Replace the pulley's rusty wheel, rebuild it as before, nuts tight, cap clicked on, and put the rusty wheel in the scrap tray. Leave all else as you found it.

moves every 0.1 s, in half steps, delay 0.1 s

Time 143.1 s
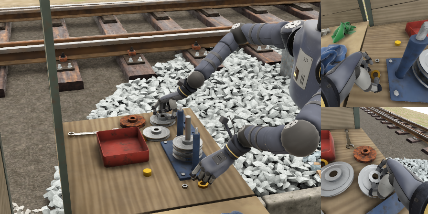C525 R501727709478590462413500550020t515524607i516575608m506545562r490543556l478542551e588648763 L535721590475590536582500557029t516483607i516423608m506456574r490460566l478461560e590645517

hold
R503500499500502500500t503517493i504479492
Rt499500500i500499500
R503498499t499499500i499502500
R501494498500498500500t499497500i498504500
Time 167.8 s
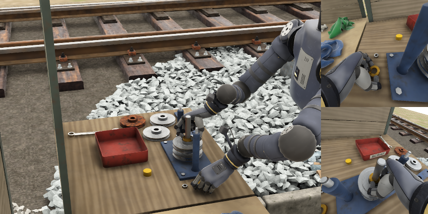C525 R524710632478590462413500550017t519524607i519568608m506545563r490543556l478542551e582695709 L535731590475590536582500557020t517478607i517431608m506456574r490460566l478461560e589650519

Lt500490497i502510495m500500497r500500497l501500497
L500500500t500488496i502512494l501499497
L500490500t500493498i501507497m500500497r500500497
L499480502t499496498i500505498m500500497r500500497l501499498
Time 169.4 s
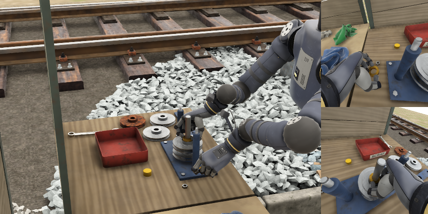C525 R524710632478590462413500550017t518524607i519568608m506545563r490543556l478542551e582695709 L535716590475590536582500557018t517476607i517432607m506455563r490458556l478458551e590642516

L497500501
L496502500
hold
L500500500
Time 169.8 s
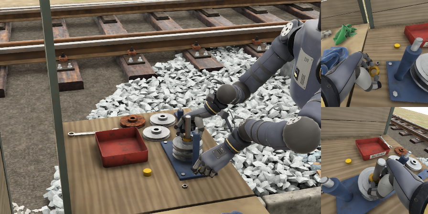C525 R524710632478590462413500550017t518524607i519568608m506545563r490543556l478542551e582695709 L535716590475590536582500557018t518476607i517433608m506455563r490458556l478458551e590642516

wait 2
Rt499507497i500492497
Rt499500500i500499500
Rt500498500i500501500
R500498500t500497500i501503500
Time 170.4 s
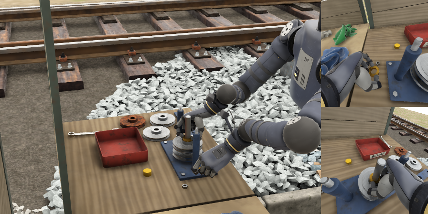C525 R524710632478590462413500550018t518524607i518568608m506545563r490543556l478542551e582695709 L535716590475590536582500557018t518476607i517433608m506455563r490458556l478458551e590642516

R500474500t500496500i500504500
R500446500t498492500i499509499m500499503r500499502l500499501
R500426500t498494500i498508499m500499506r500500504l501497503e469476485
R500416500r500498506l501498505e462470482
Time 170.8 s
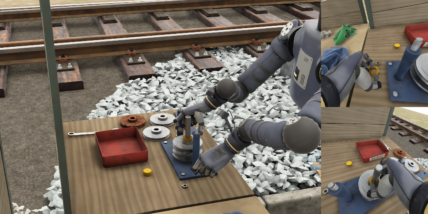C525 R524702632478590462413500550027t517518607i518575608m506544564r490542557l478541552e580694708 L535716590475590536582500557018t518476607i517433608m506455563r490458556l478458551e590642516

R499414502m500500506r500499503l500499503e461470478
R497418507i499500500m500500506r500500502l500500502e464470481
R490438537r500500502l500500502e479476515
R480464572e497484551 Lt499484493r500499500
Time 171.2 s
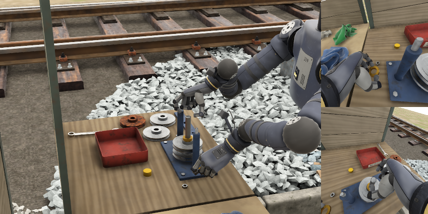C525 R523684634478590462413500550030t516516607i516578607m506544572r490542562l478539556e572688704 L535716590475590536582500557018t518476607i517433608m506455563r490458556l478458551e590642516

R475486595m500500501r500500502e514492577
R472500603r500500502l501500502e528496587
R472514603e540498589
R473524599r500499501e547498586
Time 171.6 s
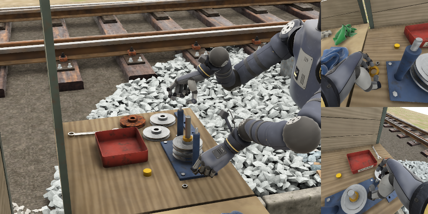C525 R517682654478590462413500550030t516516607i516578607m506544574r490541564l479539558e574685718 L535716590475590536582500557018t517476607i517432608m506455563r490457556l478458551e590642516

R475536595r500499501l500500501e554498580
R473546593e558498575
R476556587e559498567
R477562584e559496558
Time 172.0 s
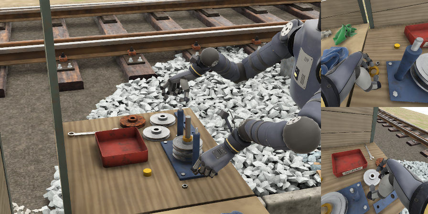C525 R511690675478590462413500550030t516516607i516578607m506544574r490540566l479539559e585685736 L535716590475590536582500557018t517476607i517432608m506455563r490457556l478458551e590642516

R478564582e557492551
R478564582e551490544
R478564582
R478564582
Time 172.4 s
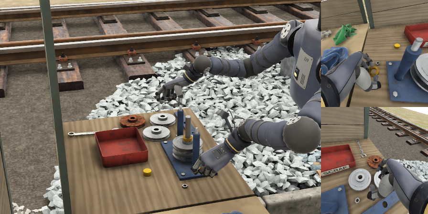C525 R506705693479590462413500550030t516516607i516578607m506544574r490540566l479539559e597683748 L535716590475590536582500557018t517476607i517432608m506455563r490457556l478458551e590642516

R479560578
R481554568
R489534543
R495514517
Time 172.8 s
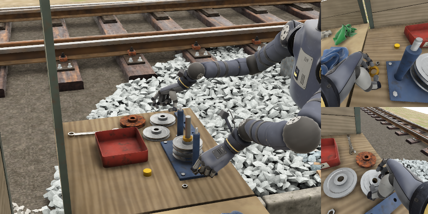C525 R501717709478590462413500550030t516516607i516578607m506544574r490540566l479539559e605681754 L535716590475590536582500557018t517476607i517432608m506455563r490457556l478458551e590642516

R499504504
hold
hold
R501518498 L504472495500490500500
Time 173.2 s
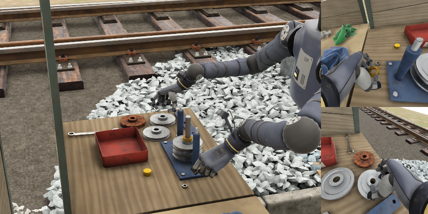C525 R501718710478590462413500550030t516516607i516578607m506544574r490540566l479539559e605681754 L535716590475590536582500557018t517476607i517432608m506455563r490457556l478458551e590642516

R501536498 L511442489500480500500
R501540498 L515422484498474499500e500468496
R501534498 L517412483498470499500e496464499
R498522499 L515408484500468500500e494460500
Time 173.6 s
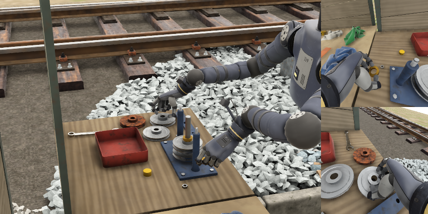C525 R501725709478590462413500550030t516516607i516578607m506544574r490540566l479539559e606683752 L537703587469590532572500569018t517476607i517432608m506455563r490457556l478458551e591638515

R500510500 L515410484500468500500e490460504
R500504500e502504501 L515416484500472500500e491464507
Rt499500500m500500501e499498502 L514426486500474500500e491466507
L507454492499482497500
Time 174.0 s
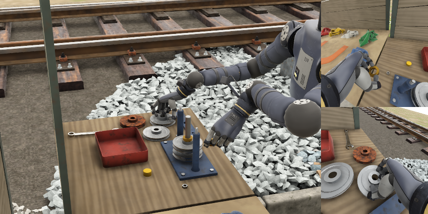C525 R501727709478590462413500550030t516516607i516578607m506544573r490540566l479539559e606684751 L540684583463589524555500584018t517476607i517432608m506455563r490457556l478458551e590630516

L501480498
L498494499500498500500
hold
Rm499500502
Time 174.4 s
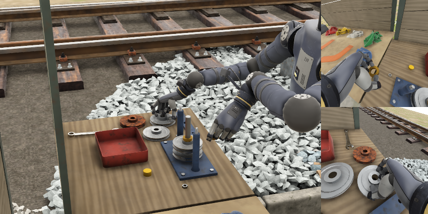C525 R501727709478590462413500550030t516516607i516578607m506544574r490540566l479539559e606684752 L541679582462590522550500587018t517476607i517432608m506455563r490457556l478458551e589627517

Rt499499500
Rt500503499i501496500m500500501
Rt500505499i500495500
Ri501495500
Rt501504500i501495500
Rt500499500i500495500
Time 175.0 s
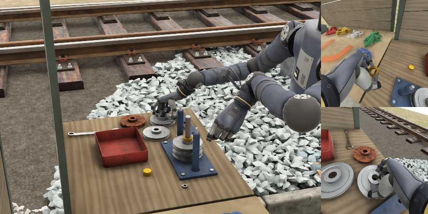C525 R501727709478590462413500550024t516519606i516574607m506543574r490540566l479539559e606684752 L541679582462590522550500587018t517476607i517432608m506455563r490457556l478458551e589627517

Rt500499500i500499500
Rt501512497i502488495m500500499r500500499l500500499
Rt503526491i505477488m500500497r500500497l501500497
Rt504534485i506471481m500500497
Rm500500497r500500497l501501497
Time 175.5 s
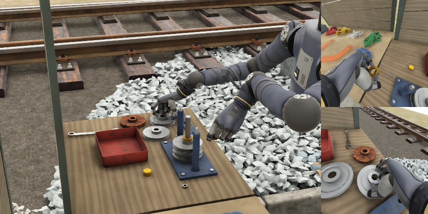C525 R501727710478590462414500550021t518521606i523571608m506543572r490540564l479539558e606684752 L541679582462590522550500587018t517476607i517432608m506455563r490457556l478458551e589627517

Rt503534483i500468478m500500497r500500497l501500497
R501494503m500500497l500500498
R500484504m500500497r500500497l500500498
R499466504
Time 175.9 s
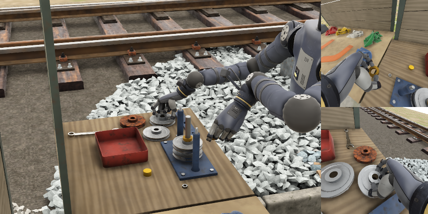C525 R501727709479590462413501550020t516523607i518573608m506543568r490540561l479539554e605684752 L541680582462590522550500587018t517476607i517432608m506455563r490457556l478458551e589627517

R497448501m500500497r500501497l500501498
R501452498
R503466499
R502480501m500501498r499501498l500501499
